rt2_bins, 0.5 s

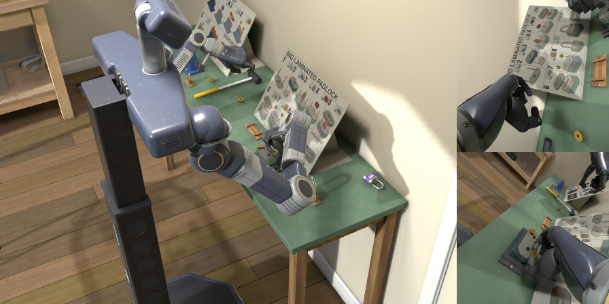R 429 74 57, 0 0 -100, -9 100 0, 6, tips 19 32 106, 18 62 109, 6 45 70, -10 42 62, -22 40 56. L 496 426 183, 49 13 -86, -64 73 -25, 14, tips 17 -26 106, 17 -68 108, 7 -43 74, -10 -40 66, -22 -39 59. Base. Camera -299 -1254 1346, 30 71 -64, 90 -42 -5

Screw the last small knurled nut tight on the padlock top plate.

0 128 128 127 128 128 128 247 118 131 128 137 124 127 128 128 128 128 128 128 128 128 128 128 128 128 128 128 128 216 128 128 128 128 128 128 128 128 128 128 128 128 128 128 128 128 128 128
